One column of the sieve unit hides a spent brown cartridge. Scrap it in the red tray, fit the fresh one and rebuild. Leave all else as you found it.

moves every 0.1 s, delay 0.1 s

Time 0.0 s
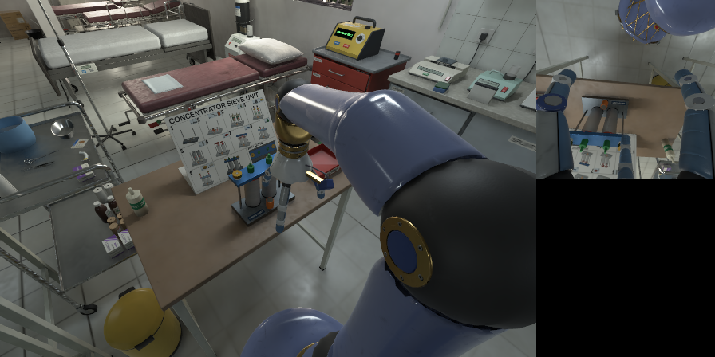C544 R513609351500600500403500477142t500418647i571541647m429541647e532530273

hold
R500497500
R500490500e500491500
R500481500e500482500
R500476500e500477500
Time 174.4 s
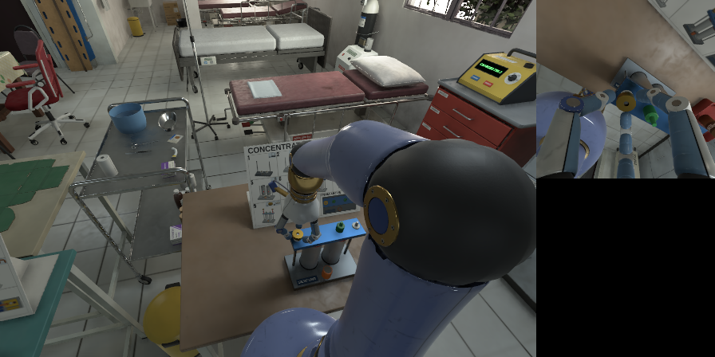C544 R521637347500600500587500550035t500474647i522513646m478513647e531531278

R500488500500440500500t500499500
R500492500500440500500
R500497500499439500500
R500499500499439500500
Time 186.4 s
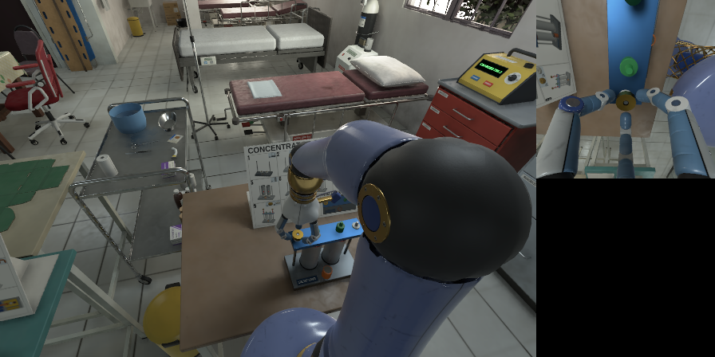C544 R521639347500600500487500401032t500477647i521512647m479513646e530531280

R500500500500500500500t500504500i496498500m504498500
R500500499500506500500t500501500i498499499m500499500
R500500500500526500500t500504498i493496497m504497498
R500500500500548500500t500508496i489494495m508495496
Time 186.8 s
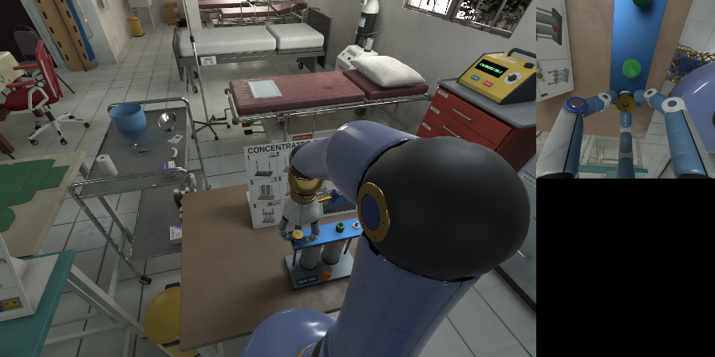C544 R521639347500600500472500404027t500479647i519510647m481511646e530531280

R500500500500558500500t500509496i488494494m510494495
R499500500500560500500t500509496i487494494m510494495
R499499500500560500500t500510495i486494493m511493494
R499499500500560500500t500511495i485494493m512493494
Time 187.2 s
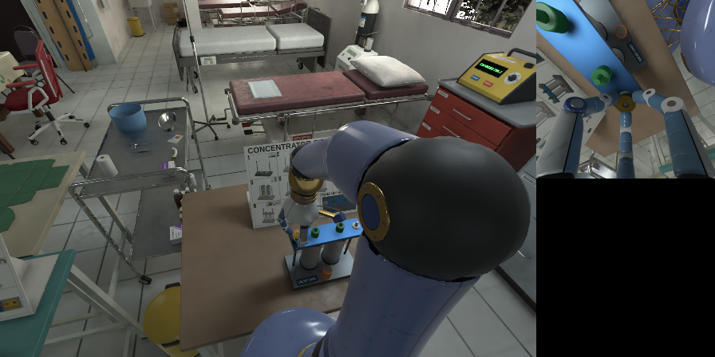C544 R521639347500600500409500459024t500480646i518509646m483510645e530531280

R499499500500560499500
R500499500500561500500m511493494
R500499500500560500500
R499499500500560500500
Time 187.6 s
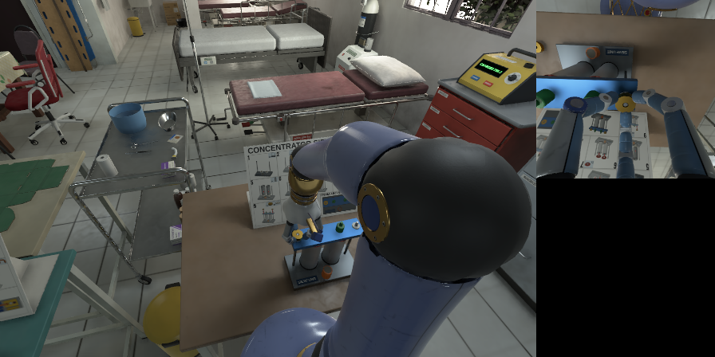C544 R521639347500600500411500545024t500480646i518509646m483510645e530531280

R499499500500560500500
R500499500500561500500
R500499500500561500500
R500499500500560500500
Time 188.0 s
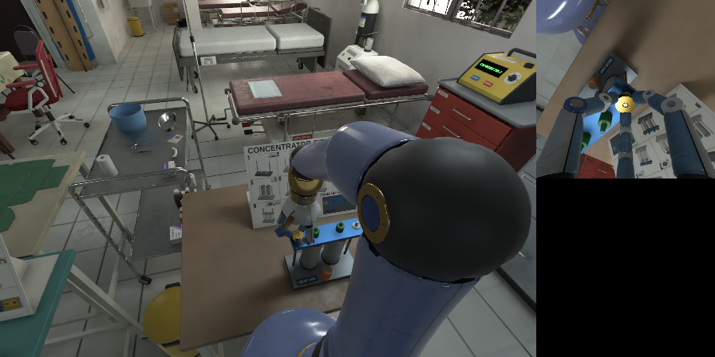C544 R521639347500600500478500598024t500480646i517509646m482510645e530531280

R500499500500560500500
R500499500500561500500
R500499500500561500500
R500499500500560500500
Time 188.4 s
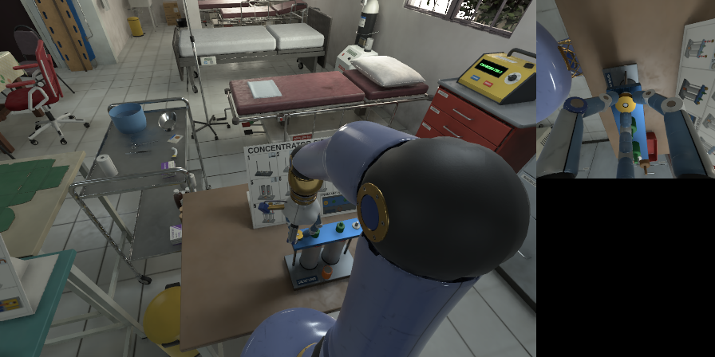C544 R521639347500600500562500578024t500480646i517509646m482510645e530531280

R500499500500560500500
R500499500500556499500t500508497i489495495m509494496
R500499500500535499500t500503499i496498499m503498499
Rt500499500i501500500m499500500
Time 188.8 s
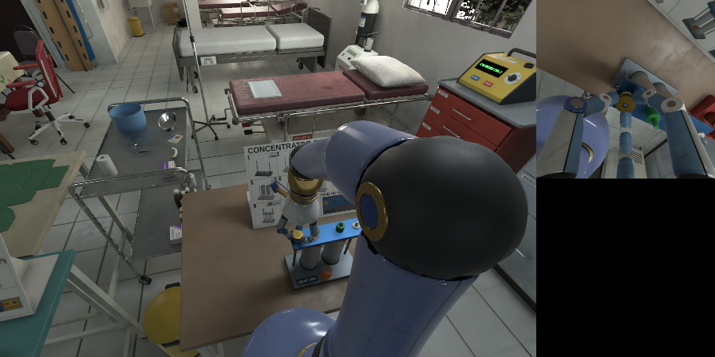C544 R521639347501600500599500517025t500480646i518510646m482511646e530531280

R500500499500500500500t500499500i501501500m499500500
R500500499500498500500t500498500i501501500m499501500
Rt500498500i501501500m498501500
R500500500t500497500i502501500
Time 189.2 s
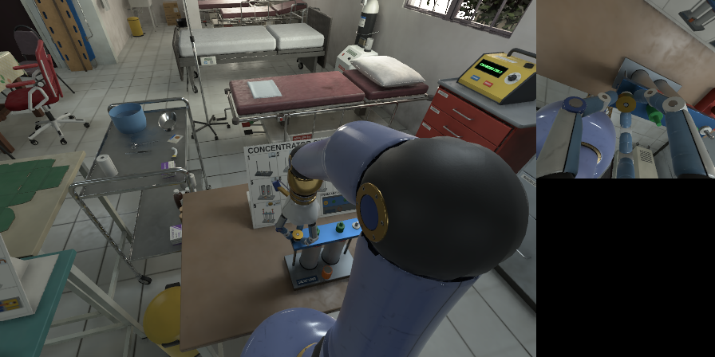C544 R521639347501600500599499517029t500478646i520511647m480512646e530531280

Ri502501499
hold
R500499500500495500500t500499500i502501500m499500500
R500496500500475501500t500499500m499501500
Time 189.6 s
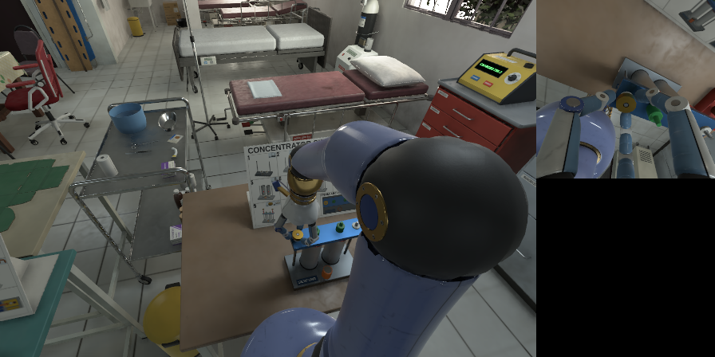C544 R521639347501600500598499520033t500475646i522512646m479512646e530531280

R500492500500453501500t500499500i501501500m498501500
R500488500500442500500t500499500i501501500
R500488500500440500500
R500492500500440500500
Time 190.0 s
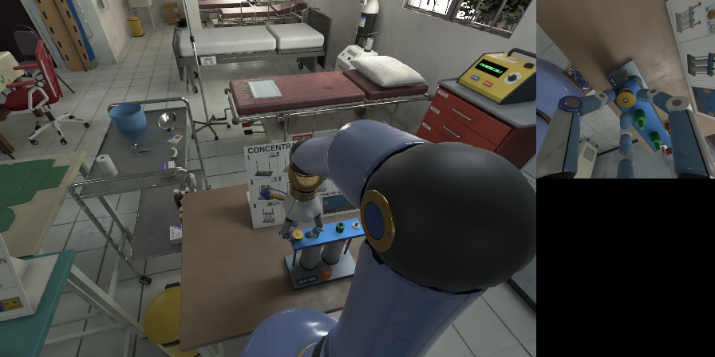C544 R521635347500600500557500582036t500474646i523513646m477513646e530531277

R500497500500439500500
R500499500500439500500
R500500500499440500500
R500500500499440500500
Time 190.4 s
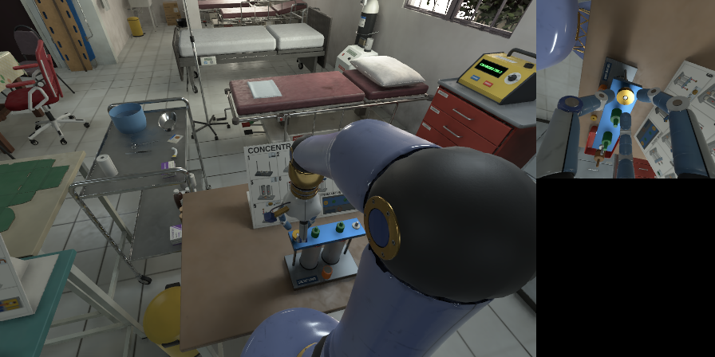C544 R521634347500600500473500596037t500474646i523513646m477513646e530531277

R500500501500439500500
R500500500500439500500
R500500500500440500500
R500500500500440500500
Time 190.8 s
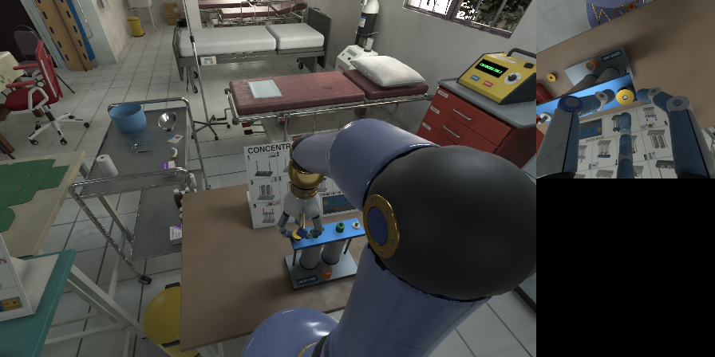C544 R521634347500600500408500539037t500474646i523513646m477513646e530531277

R500500500500440500500
R500500500500440500500
R500500500500439500500
R500505500500440500500
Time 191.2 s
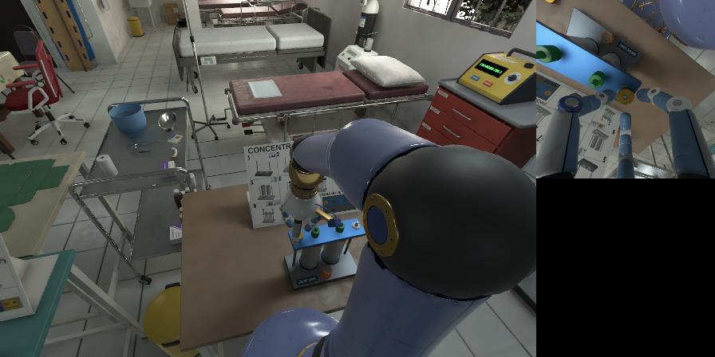C544 R521634347500600500412500453037t500474646i523513646m477513646e530531277

R500511500500440500500
R500512500500440500500
R500509500500444500500t500502500i498499500m501499500
R500505499500465500500t500504500i496498500m503498500
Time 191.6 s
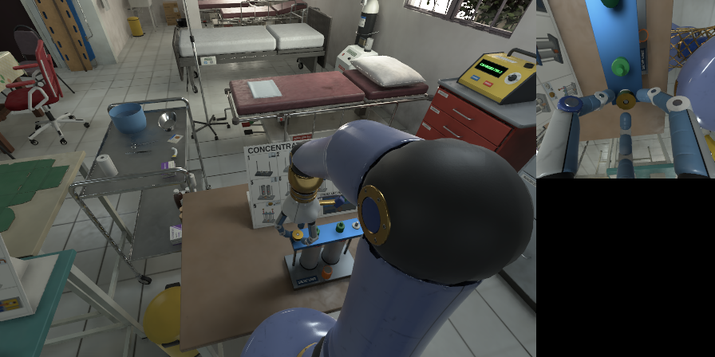C544 R521639347500600500478500403036t500474646i523513646m477513646e530531280

Rt500504500
R500500500500500500500t500504500i496498500m503498500
R500500500500507500500t500501500i496498500m503498500
R500500500500527500500t500499500i500501500m503498500
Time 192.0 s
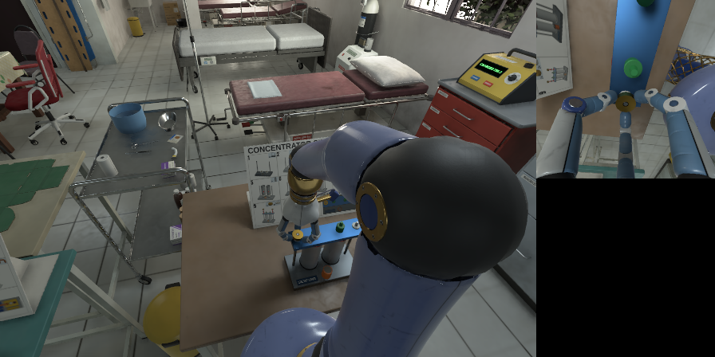C544 R521639347500600500484500401028t500478647i519511647m481511646e530531280

R500500500500547500500t500503499i497498498m502499499
R500500500500558500500t500508497i491495496m507496497
R500500500500560500500t500512495i486492493m512493494
R500499500500561500500t500512495i485493493m512492493
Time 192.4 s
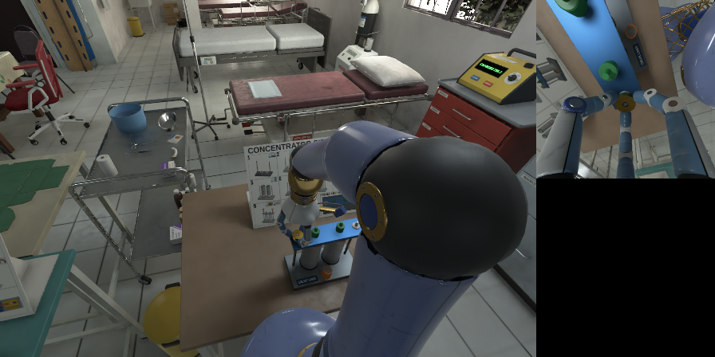C544 R521639347500600500420500440025t500479646i518510646m483510645e530531280

R500499500500560500500
R500499500500560499500m512493494
R500499500500561499500
R500499500500561500500
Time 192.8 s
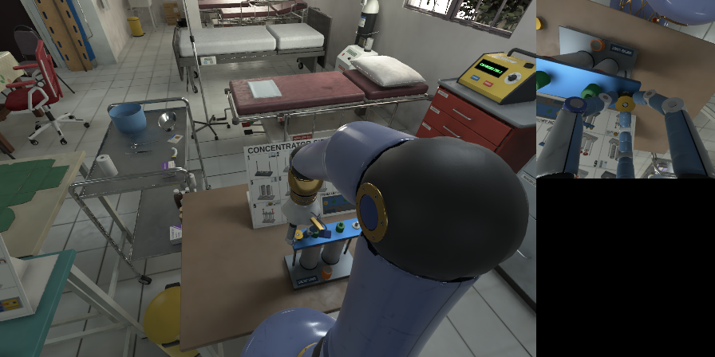C544 R521639347500600500403500524024t500480646i517510646m483510645e530531280

R500499500500560500500
R500499500500560500500
R500499500500560500500
R500499499500561500500
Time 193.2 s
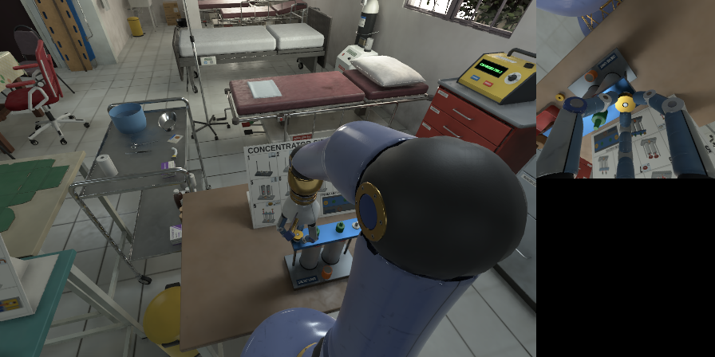C544 R521639347500600500457500590024t500480646i517510646m483510645e530531280

R499499500500561500500
R499499500500560500500
R499499500501560500500
R500500500501560500500
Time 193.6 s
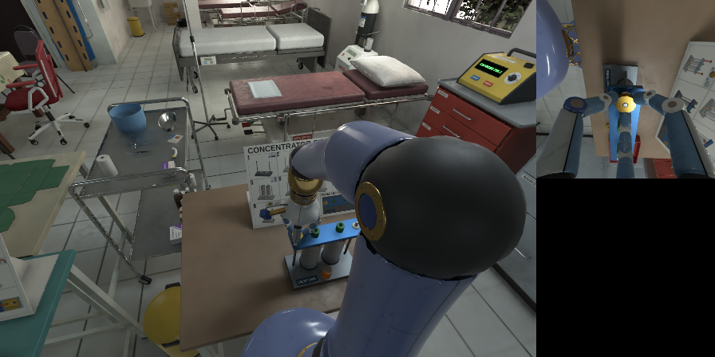C544 R521639347500600500543500590024t500480646i517511646m482510646e530531280

R500499500500560500500
R499499500500560500500
R499500500500557500500
R500499500500536500500
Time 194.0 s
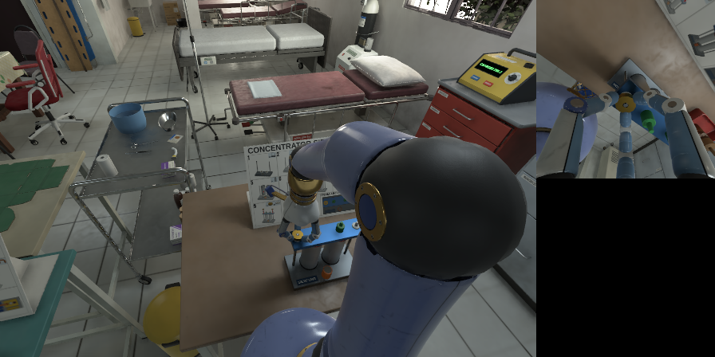C544 R521639347500600500597500526024t500480646i517511646m483510646e530531280

R500499500500514500500
Rt500508496i490493495m511494494
Rt500506497i492494496m509495495
Rt500505498i494496497m507496497
R499499500500499500500t500502499i498499499m502499499
